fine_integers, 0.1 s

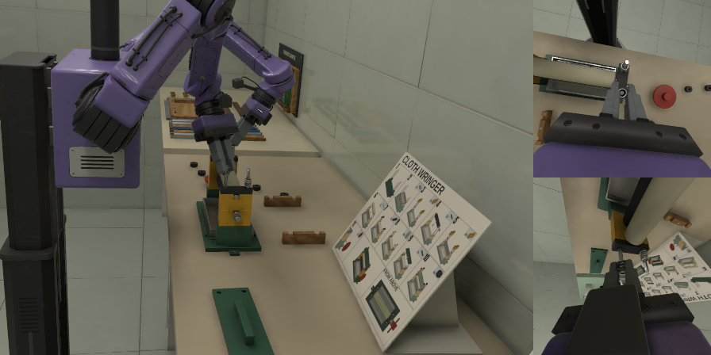R 323 -62 206, 26 -46 -85, 87 50 0, 15. L 377 185 206, -52 -1 -85, 0 100 -1, 15. Base. Camera 146 -1285 605, 21 92 -32, 98 -19 8
32273,-6236,20578,13172,22842,-3766,1481,37688,18540,20650,-26,-25893,86,1476,0,0,0

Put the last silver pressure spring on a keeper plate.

32271,-6236,19946,13177,22850,-3750,0,37700,18558,20014,-16,-25903,91,30,-19,0,-1
